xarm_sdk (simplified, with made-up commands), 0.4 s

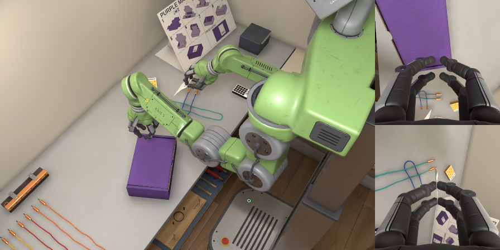R 513 -136 950, 62 4 -79, 78 6 62, 0, tips 18 -7 145, 18 5 146, -18 6 146, -18 -6 146. L 532 151 926, -1 0 -100, 97 25 -1, 8, tips 19 12 146, 18 -12 146, -18 -12 147, -18 12 147. Base. Camera -21 709 2043, 32 -49 -81, -84 -54 0
right.set_servo_cartesian([512.9, -135.5, 949.9, 141.8, 0.5, 94.1])
right.set_gripper_position(0)
right.move_thumb(18.4, -6.5, 145.4)
right.move_index(18.4, 5.3, 145.5)
right.move_middle(-18.4, 5.6, 145.9)
right.move_ring(-18.4, -6.0, 145.8)
left.set_servo_cartesian([531.8, 150.7, 925.5, -179.4, -0.1, 104.6])
left.set_gripper_position(51)
left.move_thumb(18.6, 11.7, 146.4)
left.move_index(18.4, -11.8, 146.3)
left.move_middle(-18.4, -12.0, 146.7)
left.move_ring(-18.4, 12.0, 146.8)
base.move(0.0, 0.0, 0.0)

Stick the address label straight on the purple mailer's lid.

right.set_servo_cartesian([464.4, -39.8, 952.1, 116.5, 0.3, 90.3])
right.set_gripper_position(2)
right.move_thumb(18.4, -0.2, 142.4)
right.move_index(18.4, -6.3, 139.7)
right.move_middle(-18.4, -7.3, 139.6)
right.move_ring(-18.4, 5.4, 140.6)
left.set_servo_cartesian([532.1, 150.5, 925.4, -179.5, -0.1, 104.6])
left.set_gripper_position(53)
left.move_thumb(18.6, 12.0, 146.5)
left.move_index(18.4, -12.1, 146.4)
left.move_middle(-18.4, -12.7, 146.2)
left.move_ring(-18.4, 12.7, 146.3)
